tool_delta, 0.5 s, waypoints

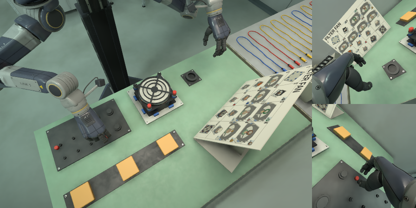R -207 624 205, 0 100 0, 59 0 -81, 23, tips 15 28 125, 24 66 126, 6 66 125, -10 40 66, -22 39 59. L 247 534 568, 0 100 -1, -51 1 86, 62, tips 15 -8 124, 23 -85 125, 6 -85 125, -10 -40 66, -22 -39 60. Base. Camera 680, 0 88 47, 100 0 0

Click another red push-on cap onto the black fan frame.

R499501538499499500500t500500500i500500500m500500500r500500500l500500500 L500500500500500500500t500500500i500500500m500500500r500500500l500500499 B500500500
